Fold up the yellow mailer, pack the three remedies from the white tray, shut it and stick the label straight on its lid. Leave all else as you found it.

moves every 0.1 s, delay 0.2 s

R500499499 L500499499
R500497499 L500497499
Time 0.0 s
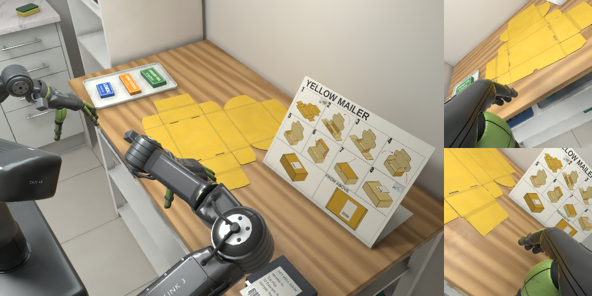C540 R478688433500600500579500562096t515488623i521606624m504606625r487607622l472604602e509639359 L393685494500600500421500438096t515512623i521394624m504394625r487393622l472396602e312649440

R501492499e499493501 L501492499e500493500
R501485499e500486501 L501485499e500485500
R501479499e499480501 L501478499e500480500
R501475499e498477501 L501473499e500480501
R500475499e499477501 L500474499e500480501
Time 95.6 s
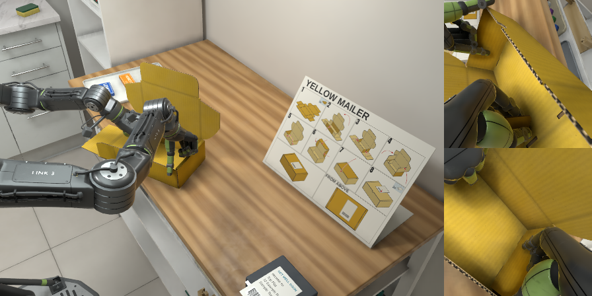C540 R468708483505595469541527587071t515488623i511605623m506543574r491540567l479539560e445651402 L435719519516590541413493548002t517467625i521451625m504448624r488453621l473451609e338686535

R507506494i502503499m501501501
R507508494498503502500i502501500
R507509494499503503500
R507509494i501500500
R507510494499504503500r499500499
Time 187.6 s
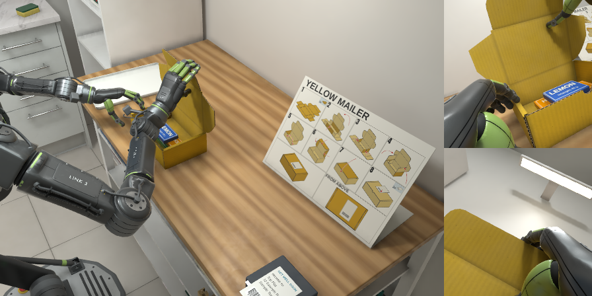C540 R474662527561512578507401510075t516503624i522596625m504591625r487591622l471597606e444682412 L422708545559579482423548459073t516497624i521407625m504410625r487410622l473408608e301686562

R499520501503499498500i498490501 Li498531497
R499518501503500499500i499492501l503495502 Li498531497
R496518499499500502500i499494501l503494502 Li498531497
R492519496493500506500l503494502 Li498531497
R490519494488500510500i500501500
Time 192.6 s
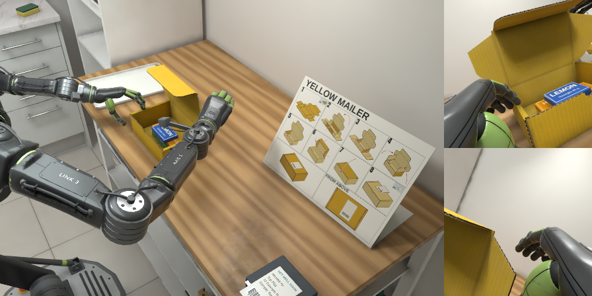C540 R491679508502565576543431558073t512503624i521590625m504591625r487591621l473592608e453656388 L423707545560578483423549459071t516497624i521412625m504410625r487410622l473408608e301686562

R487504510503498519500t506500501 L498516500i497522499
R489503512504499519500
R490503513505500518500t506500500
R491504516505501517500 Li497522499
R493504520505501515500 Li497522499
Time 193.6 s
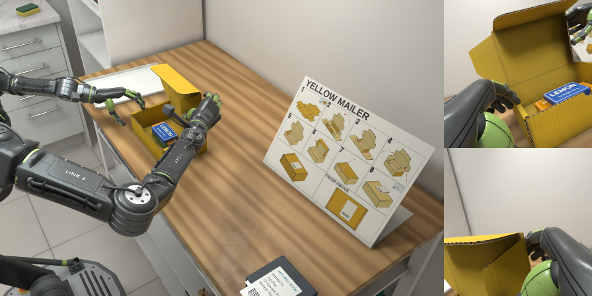C540 R481682522468545583573456552074t518502624i521590625m504591625r487591621l473592608e455662401 L423707545559579482423549459071t516497624i521411626m504410625r487410622l473408608e301686562

R504500508t499502500
Rt498502500 Li497520499
hold
Rt498502500 Li497520499
Rt498502500
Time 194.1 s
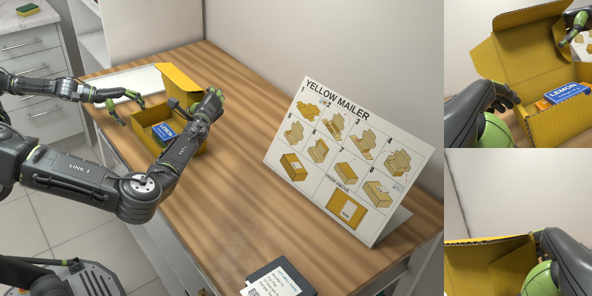C540 R482682528469545584574456551073t517503624i521590625m504591625r487591621l473592608e455662405 L423708545559579482423549459071t516497624i521410626m504410625r487410622l473408608e301686562

hold
Rt497502501 Li497520499
R502501502
hold
R501500501 Li497519499
Rt498501500
R500500499
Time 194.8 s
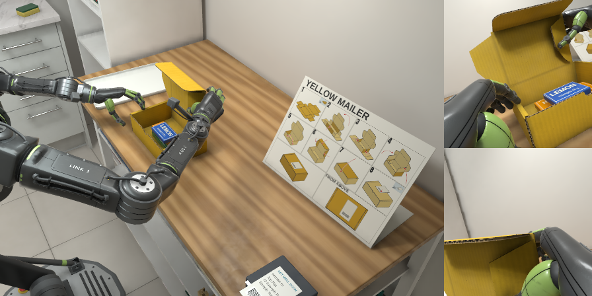C540 R482682528469545584574456551072t515503625i521590625m504591625r487591621l473592608e455662405 L423708545559579482423549459071t516497624i521410625m504410625r487410622l473408608e301686562

R498500488t499501499
R496500476 Li496519499
R501500469
R508501469 L499513501
R516500472e496497481 L499506501
R520500477500501500500t501499500 L500497501
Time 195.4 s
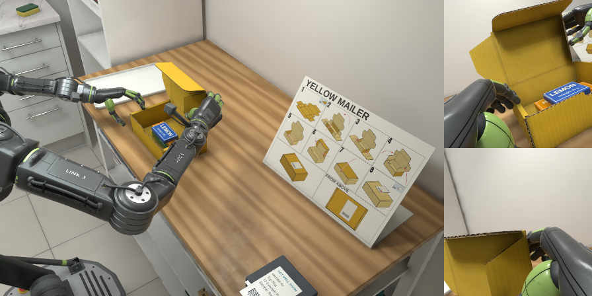C540 R482682517469545584574456551072t514504624i521590625m504591625r487591621l473592608e453662394 L423708545559579482423549459072t516497624i521410625m504410625r487410622l473408608e301686562

R510501483497505497500 L500488500
R497499487494510493500 L499482502
R489498489492513491500 L499478518500501505500i500505500
R488499489492514491500 L500476537500502506500i503487501
R489500490492514492500 L501476548500502507500i503483501
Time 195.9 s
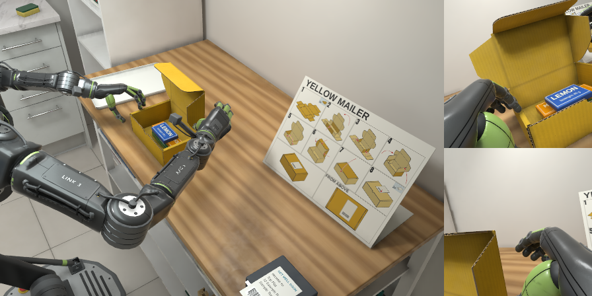C540 R488683507481552584576454546072t515503624i521590625m504591625r487591621l473592608e451660385 L423702546555581481421544458062t516497624i517428624m504410625r487410622l473408608e304680568

R490501491492513492500 L504477549500503506500i503485500
R491500491492513491500 L513477545501504502500
R490500491492513491500 L522478540503505498500
R489500491492513492500 L530480535505506495500
R488502493492512493500 L535481530506506493500
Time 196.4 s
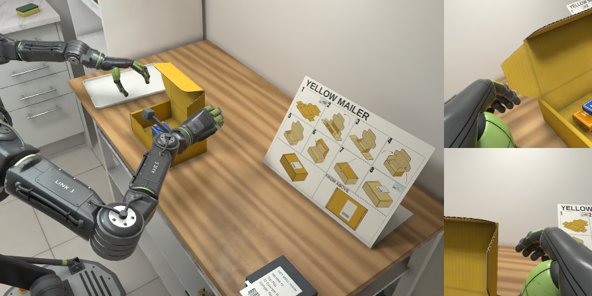C540 R484683501511564576578447533072t515503624i521590625m504591625r487591621l473592608e448661381 L427690570547586480415538463071t516496624i521410625m504410625r487410622l473408608e309662579

R484507497494509494500e501508509 L535483526506506491500
R480512501497505497500e500510509 L531484521505506489500
R478516504 L523486513505505486500
R479519505 L516489506504504484500
R485518504 L513492500504504484500
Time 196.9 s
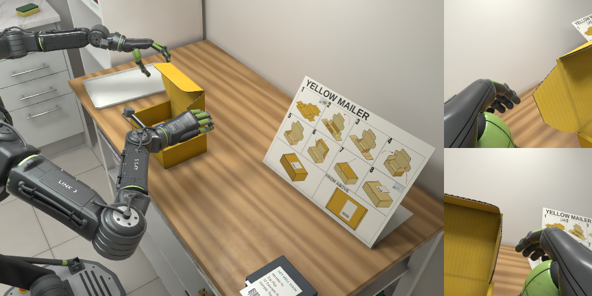C540 R476688499529569566578443526072t515503624i521590625m504591625r487591621l473592608e448666385 L445681585558579481419554477071t516496624i521410625m504410625r487410622l473408608e323662579

R492517502 L514493496503504485500
R497517500 L518498488502502491500
R499518499 L520501482e517504496
R501516500t498494500 L514501487e510497500
R501512500499500500500t494488500 L505501496e503498500
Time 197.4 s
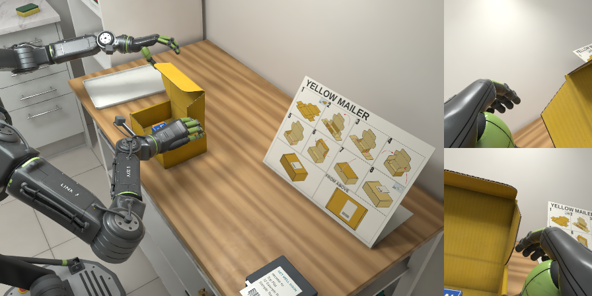C540 R471696501529569566578442526065t518510624i521590625m504591625r487591621l473592608e446672386 L454677583573565481432572485071t516496624i521410625m504410625r487410622l473408608e331672574

Rt492483500
Rt490481500
Rt489478499
Rt488476498
R501511501t487474497 L501500500
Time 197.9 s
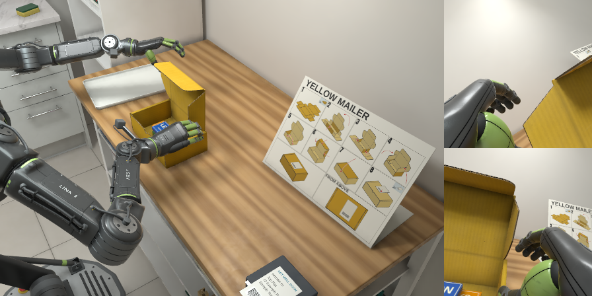C540 R470696501529569567578443526061t521515624i521590625m504591625r487591621l473592608e446671386 L457678581573565481432572485071t516496624i521410625m504410625r487410622l473408608e332672574

Rt486473496
Rt486472495 L501500500
Rt485471494
Rt484470494
Rt484470493
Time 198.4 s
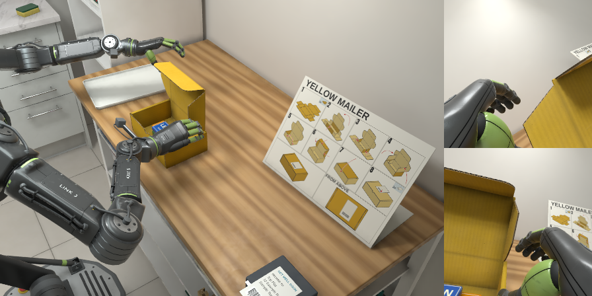C540 R471696501529568567578442525064t519511625i521590625m504591625r487591621l473592608e446671386 L457678581573565481432572485071t516496624i521410625m504410625r487410622l473408608e332672574

hold
Rt484470491
Rt484472492 L500500498
R500515498t484476493 L495499493
R500514498t485479494 L489499486500499500500
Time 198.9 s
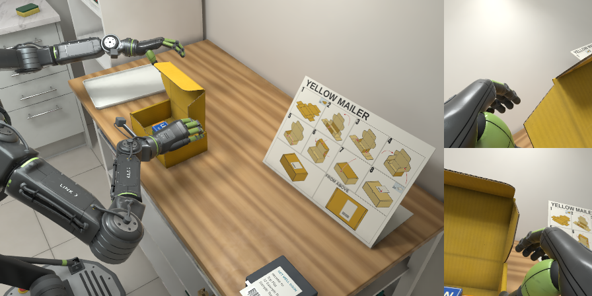C540 R471695502529568567578442525066t517509625i521590625m504591625r487591621l473592608e446671387 L457678581573565481432572485071t516496624i521410625m504410625r487410622l473408608e332672574

Rt485482495 L486499482
R501512498t486484496 L486500481t500501500
L491501483498504501500e491492504
L496500484497508502500t502501500e499503499
L500500484496509502500t503501500e504514494
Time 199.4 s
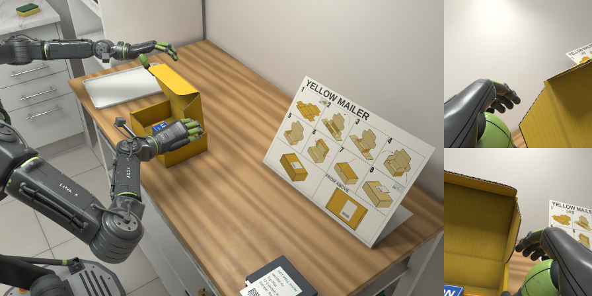C540 R471696502529569567578443526065t516511622i521590625m504591625r487591621l473592608e446672387 L450678574573566480432571485071t513496624i521410625m504410625r487410622l473408608e324665578

R502511498499497499500 L502500485495511503500t504501500e508520490
R502511499499493499500 L503502485494514504500t505500500e514519489
R503511500499490499500 L504502484493515504500e519513491
R502511500499489500500t489483497 L505501484493516504500t505500501e522507493
R502511500499489500500t489483498 L507501484493516504500e525502494
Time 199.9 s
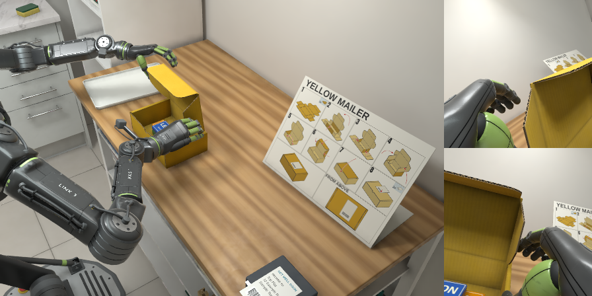C540 R470696502523568569575442533064t515511622i521590625m504591625r487591621l473592608e446669385 L450679565562567459425566495073t513498624i521410625m504410625r487410622l473408608e330673574

R501511501499489499500 L509501484493516505500t505499501
R501510501499488499500t490483498 L510501484493515506500t505497500
R501510501499488499500 L511501484493515506500
R501510501499492499500 L509500487495511505500t505496500
hold
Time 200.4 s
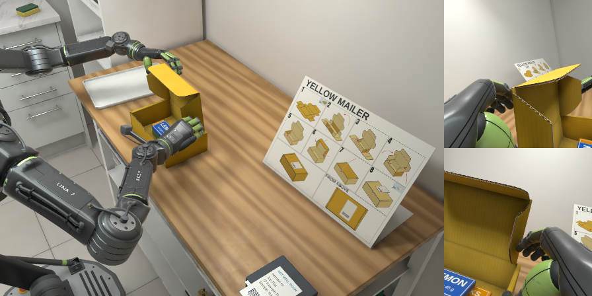C540 R470696503508569572566443548064t515511621i521591625m504591625r487591621l473592608e447665382 L453680557540565435420559510074t515499624i521410625m504410625r487410622l473408608e346672570

R500510500500499499500t491483499
Lt503497501
Lt502496501
hold
Rt491482499 L501500499t501496500
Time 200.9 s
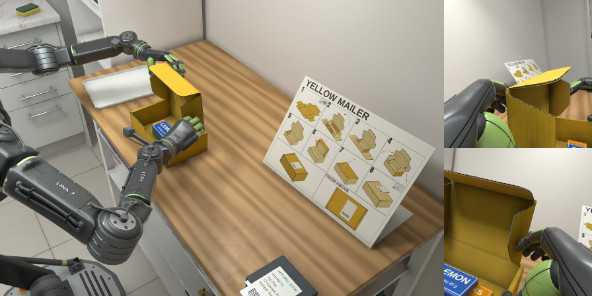C540 R470696503505569572565443550064t515511621i521591625m504591625r487591621l473592608e447664382 L454680555535565432419558513073t517498625i521410625m504410625r487410622l473408608e349671570

Lt501497500
Rt492482499
Lt501498500
L500499499
L498500496
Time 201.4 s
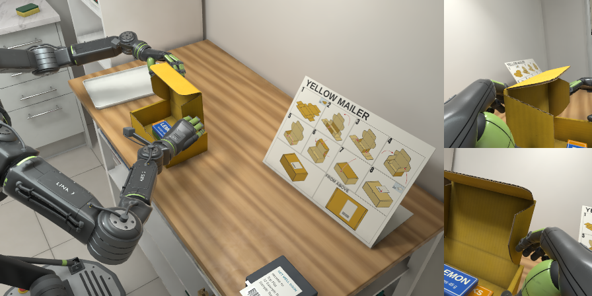C540 R470696503505569572565443550065t516511622i521591625m504591625r487591621l473592608e447664382 L454680555535565432419558513072t516497624i521410625m504410625r487410622l473408608e349671570

L496501494t501497501
Ri500501500 L495501493
L495502492
L493506492500500501500
L492509492500501501500t502498500
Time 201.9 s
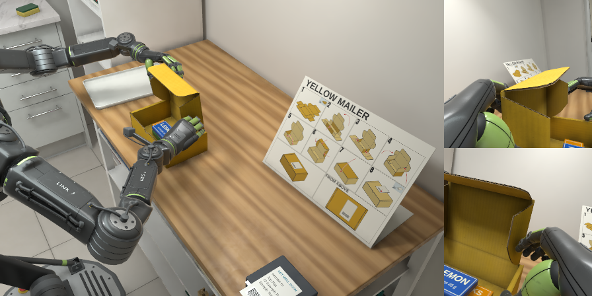C540 R470696504505569572565443550064t517511622i521590625m504591625r487591621l473592608e447664382 L452681553536565433419558513072t515496625i521409625m504410625r487410622l473408608e345672570

L491510492500501501500t501500500i501502501r500504500l500504501
Rt490482498 L491511492500501501500t501497500i500506501m500502500r500506500l500506501
Rt489482498 L492513494500502502500t500496500i500508501
L492516496501504503500
R500509499499504500500 L493516497501504503500t500496500i500508500m500502500
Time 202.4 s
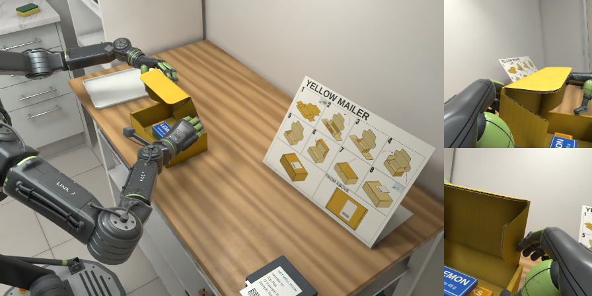C540 R470696504505569572565443550064t517512621i521590626m504591625r487591621l473592608e447665382 L448686549533565432418556514071t515495625i521408625m504411625r487415622l473414609e341675570

R501509498499509499500i501503500 L493516497501504503500i500507500m500501500
R500509497500510499500t488482498e498509504 L494515497501504503500t500499500i500506500
R500509497500510499500e498509505 L495514498501505504500t500501500i500504500m500499500
R500509497499510499500 L496513498501505504500t500502500
R501509497499509499500t488483498i500499500 L498512498502505504500t501502500i500503501
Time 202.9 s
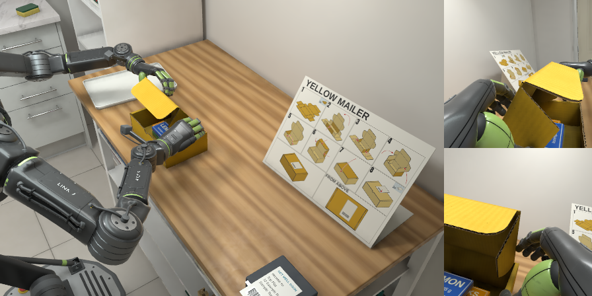C540 R470696503515569571571442541065t517511621i521592626m504591625r487591621l473592608e447666383 L444693549524567430417552521068t514494625i521409625m504412625r487415622l473414609e343676569

R501509497499506500500 L499512497502507504500t501502500
Rt488483498 L500510495503508504500
Rt488483498 L500512494503509504500t500502500i500503500
L500513494503508504500t498504500
L499512495503505503500m500501500
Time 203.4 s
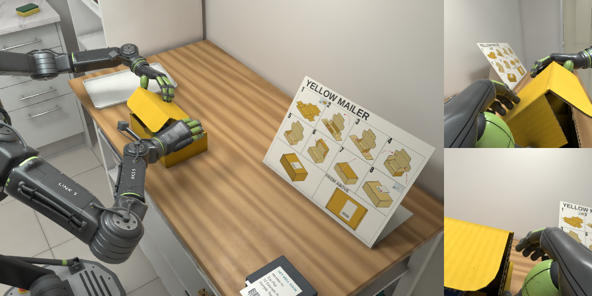C540 R471696502521569569574443535065t516511621i521591626m504591625r487591621l473592608e447668384 L444696548512570430418547532069t517493625i521409625m504410625r487415622l473414609e350674567

L498511495502503502500
hold
hold
R501502498t490483499 L498511495502502502500
R501494499 L498511496502503502500
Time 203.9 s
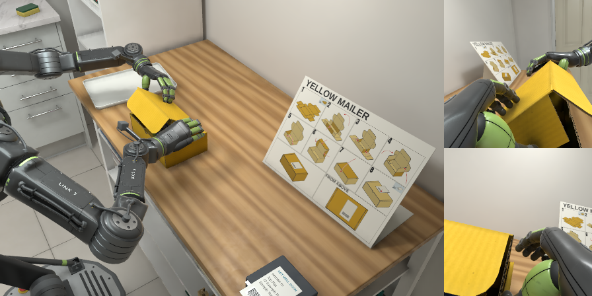C540 R471696502521569569574443535065t515511621i521591626m504591625r487591621l473592608e447668384 L444696548509570429419546535070t519493625i521408625m504408625r487415622l473414609e352673567

R501488499500500499500 L498510497502503502500t496506499
R498483498500499499500t497489498 L497509498502503501500t495506499i500501500
R490478491495496500500t503498501 L497509499t494506499
R481475483490492502500t508507503 L496509500501502501500
R477475478488489503500t508509504
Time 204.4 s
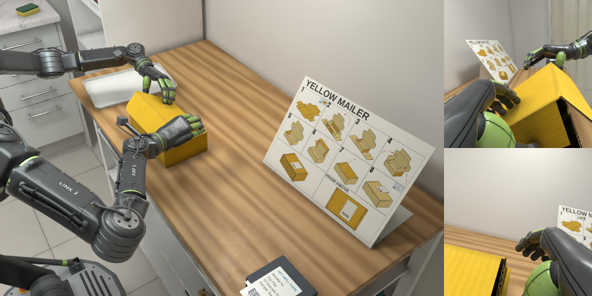C540 R469690500519572567574444538081t507495620i521591626m504591625r487591621l473592608e448663382 L444697548506571430419545539066t521491625i521410625m504409625r487415622l473414609e354672566

R476476481488489503500t505506502 L497508499r501500500
R473480497488492502500e508474504
R471485513487494500500e516484527
R470488526487496499500e521492545
R470491532487497499500e521495557
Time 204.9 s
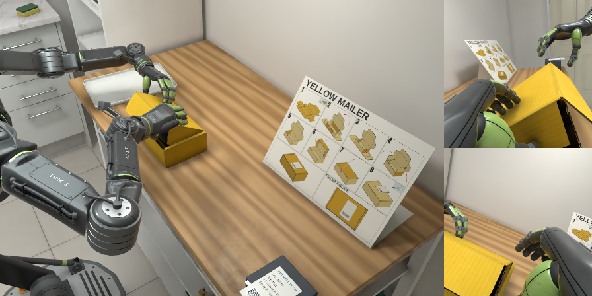C540 R456679495507586551567458561073t514503624i521591626m504591625r487591621l473592608e452648381 L444697548506571430420545539066t521490625i521409625m504409625r488414622l473414609e354672566

R471491534488498499500e518491563
R473493533489498498500e512490563
R479496532491499498500e507492556
R487500530493501498500e502496549
R495504526495502498500e499500538
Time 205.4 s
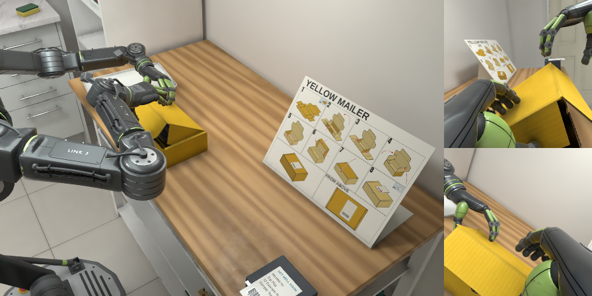C540 R442677512508594532564471571073t514503624i521591626m504591625r487591621l473592608e460644412 L444697548505571430420545539066t521490625i521409625m504409625r488414622l473414609e354672566

R500506521498503498500e498501527
R501504512
hold
hold
R500500499500500500500
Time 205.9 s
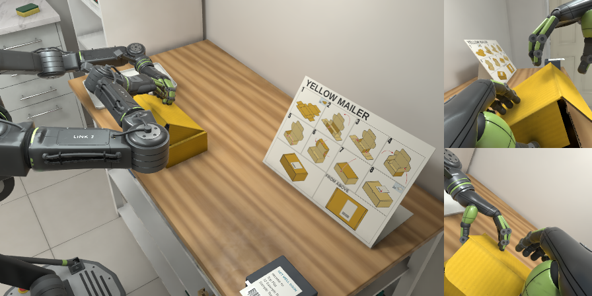C540 R441679521511596527566472570073t514503624i521591626m504591625r487591621l473592608e459644424 L444697548505571430420545539066t521490625i521409625m504409625r488414622l473414609e354672566

R501501500
R504506502
R507511504
R508514505
R508514505
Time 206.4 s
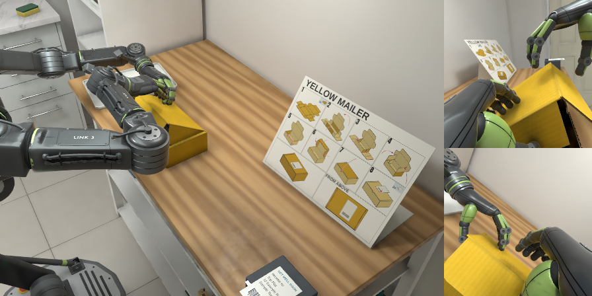C540 R443681522511596527566472570073t514503624i521591626m504591625r487591621l473592608e459646424 L444697548505571430420545539066t521490625i521409625m504408625r488414622l473414609e354672566

R508514505
R507515505
R506515504501500499500
R505514503501499499500t500501501
R503514502500499500500
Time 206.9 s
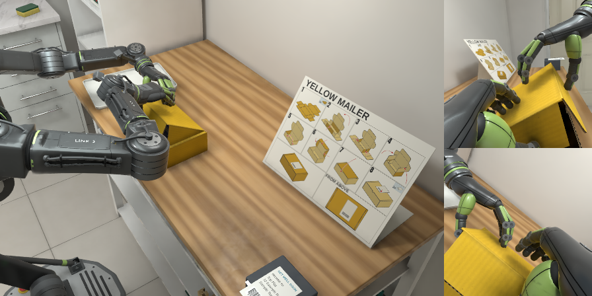C540 R447689525511595528566472570074t515502624i521591626m504591625r487591621l473592608e458650424 L443698548505571430420545539065t521489625i521409625m504409625r488414622l473414609e354672566

R502514501498500502500t500503501
R499513500494500505500e500497506
R498511500491500508500t500502500r500497500l500498501 L497506500
R496510499491500508500t500507500i499495500m500496500r500495500l500496501 L496501501t494509500i500501500e497498503
R496508498492500507500m500496500 L495495502t493510500i500499500m500499500r500495500l500494499
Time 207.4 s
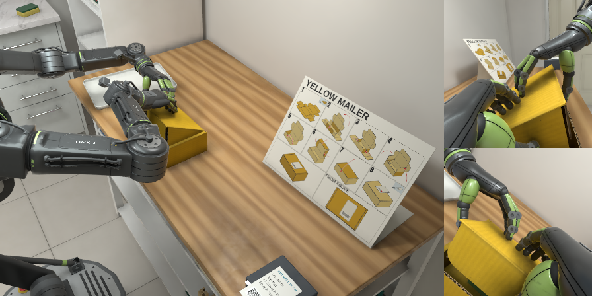C540 R447696525505598521567481572076t515502625i521592625m504593625r487591621l473592608e458651426 L443698548504571430420544540063t521488624i521410625m504411625r488414622l473414609e354672566

R495507497491500507500 L494490505501499499500t493512499
R494506496491500507500t500508500i500495500m500494500r500498500l500498500 L493486506501498499500t493511499l500495499
R493505496491500507500t500509500r500498500 L490484508502494499500t498504499
R493506495491499507500m500491501 L487483510504490498500t501499500
R494506496493499506500t500506500r500498500l500499500 L485484511504489498500t502497500
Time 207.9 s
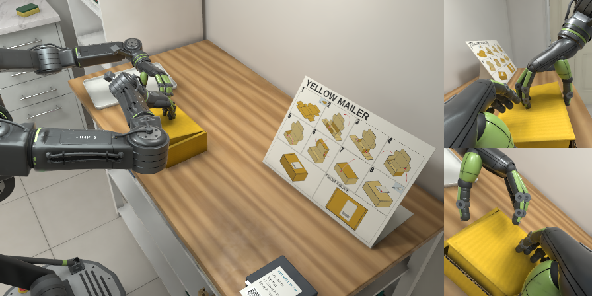C540 R446698524495600507568498573072t516504624i521588625m504596624r487585621l473586609e458649430 L440693551507573432418544538075t512500624i521409625m504410625r488409622l472407608e348670570

R497505498494500505500t499500500i500502500m500497501r500506500l500504500 L485484511504489498500
R498506499495500504500t500492500i500505500m500501501l500507499 L485484511504489498500
R499506499495500503500m500502501r500506500 L486485511504490498500
Rt500494500m500503501 L491490506503494499500
R498506497m500504501 L497496501501498500500
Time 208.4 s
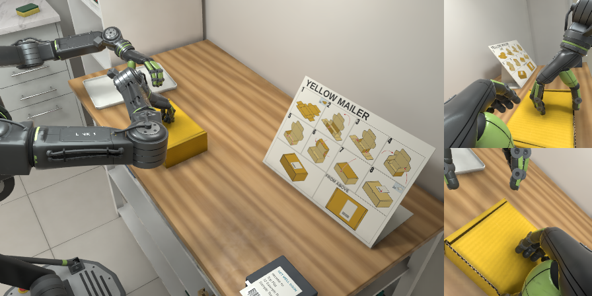C540 R444700524488599498567509573069t515505625i521590625m504588624r487590621l473592608e457648433 L433685558523577441414544524073t514497624i521409625m504410625r488409622l472407608e330668576

hold
Rm501504502
Rm501505502
hold
Rm500506502 L500498498
Rm500507502
L500499498
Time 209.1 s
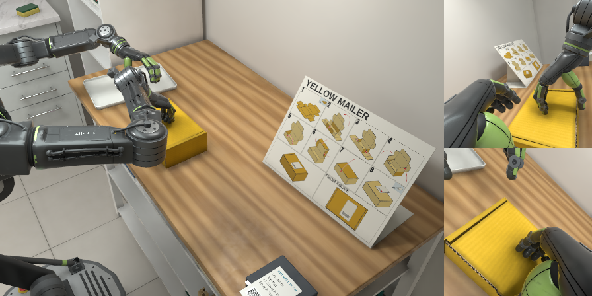C540 R444700524489599497567510573072t515503625i521590625m504589624r487591621l473591608e457648433 L432684558524578442413544523073t514497624i521409625m504410625r488409622l472407608e329667577

Rm500507503
Rm500508503
hold
R498499496 L499491499
R498484494m501509502 L497476500e497487506
R501473487500500501500t500501500m500503500l499501500 L492469504501498500500
